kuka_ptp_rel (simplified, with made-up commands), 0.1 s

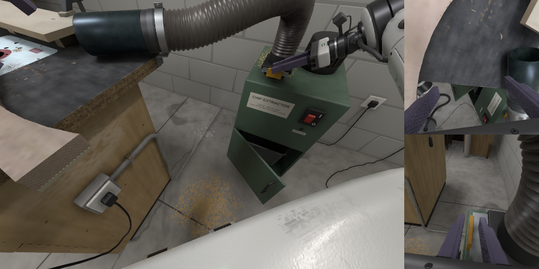R joints 107 27 129 49 97 91 63, 609 -491 777, 59 58 -56, 70 -71 0, 28. L joints 120 42 -84 75 120 -98 114, 510 184 1002, 15 -42 -90, 93 -26 28, 128. Torso joints 128. Camera 142 -24 1090, 59 -20 -78, -32 -95 0

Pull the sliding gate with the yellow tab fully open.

R: PTP_REL {A1 0.00, A2 -0.03, A3 0.04, A4 0.10, A5 0.00, A6 -0.03, A7 -0.08}
